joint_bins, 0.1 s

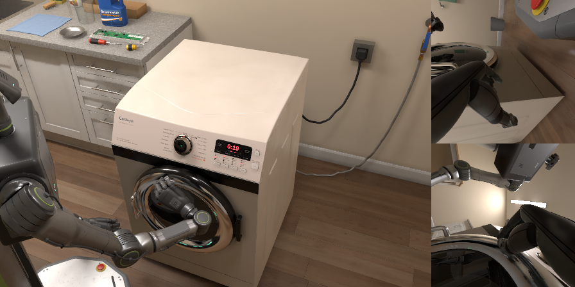R joints 29 -8 53 101 -107 -140, 510 103 720, -3 99 -15, -70 9 71, 0, tips 17 49 147, 25 62 149, 5 60 148, -15 62 145, -33 64 130. L joints -23 4 59 -29 30 -33, 298 321 303, 64 42 -65, -62 77 -12, 67, tips 18 2 148, 17 -114 149, 7 -52 88, -12 -48 79, -25 -47 71. Torso joints 610. Camera 283 -1181 1967, 27 73 -62, 93 -37 -3

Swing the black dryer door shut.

124 133 135 132 125 132 1 128 128 128 128 128 128 128 128 128 128 128 128 128 128 128 128 128 128 128 128 128 150 128 128 128 128 128 128 128 128 128 128 128 128 128 128 128 128
